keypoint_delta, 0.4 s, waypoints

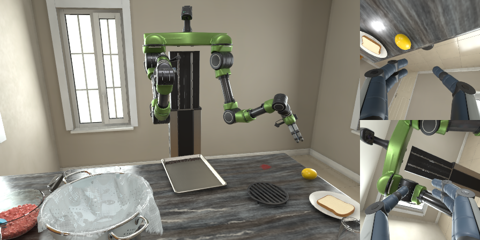R -56 42 1262, 18 8 98, 43 89 -15, 48, tips 0 -33 146, 12 32 147, -12 32 147. L 659 454 1211, 38 84 -38, 45 19 87, 51, tips 0 35 146, 12 -33 147, -12 -33 147. Camera 633, 0 27 96, 100 2 0

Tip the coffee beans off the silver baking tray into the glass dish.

R507618475554376421552336468t500510499i500491499m500491499 L434508514489490466503504519t500486498i500512498m500512498
